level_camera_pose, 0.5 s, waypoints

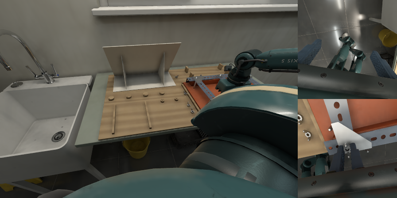R 346 382 385, 1 100 0, 99 -1 16, 15. L -441 191 -119, 0 100 1, 22 -1 98, 110. Base. Head -39 43. Camera 481, 0 68 73, 100 0 0
R587595346501600500599499516015 L390548220500600501522499598110 B500500500 E500500

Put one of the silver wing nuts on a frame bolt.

R586597346501600500599499514000
